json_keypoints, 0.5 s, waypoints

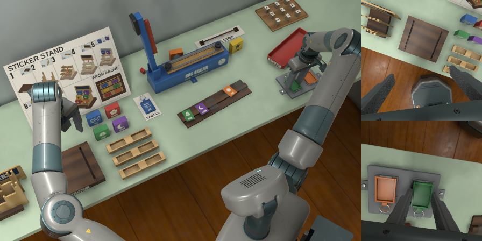R 268 -808 30, 12 4 -99, 47 88 9, 43. L 707 32 316, 0 0 -100, 0 -100 0, 128. Base. Camera -67 513 1692, 31 -46 -83, -83 -55 -1
{"right": {"points": [254.3, -812.3, 149.4, 253.4, -835.6, 27.5, 283.0, -779.9, 33.1]}, "left": {"points": [707.3, 32.1, 436.5, 707.2, -41.7, 316.3, 707.0, 106.3, 316.6]}, "base": [0.0, 0.0, 0.000]}

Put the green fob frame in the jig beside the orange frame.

{"right": {"points": [265.6, -807.1, 144.4, 253.1, -834.1, 24.4, 281.3, -781.4, 24.5]}, "left": {"points": [707.7, 32.6, 436.0, 707.5, -41.2, 315.9, 707.3, 106.8, 316.1]}}
